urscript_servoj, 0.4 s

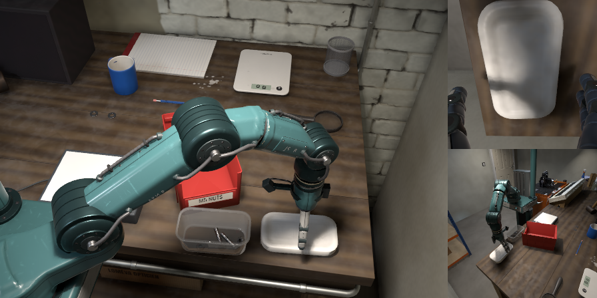R joints -39 11 52 72 0 56 -64, 532 291 74, 0 0 -100, -6 100 0, 106, tips 0 -64 122, 10 63 123, -10 63 123. Torso joints 763. Camera 460 -301 897, -11 68 -72, 99 15 -1
servoj([-0.6866, 0.1846, 0.9158, 1.2521, -0.0002, 0.9742, -1.1255])
rq_move(0)
set_thumb([0.000, -0.064, 0.122])
set_index([0.010, 0.063, 0.123])
set_middle([-0.010, 0.063, 0.123])
set_torso([0.763])

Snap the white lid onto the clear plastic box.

servoj([-0.6786, 0.1750, 1.0150, 1.2417, 0.0011, 0.8878, -1.1248])
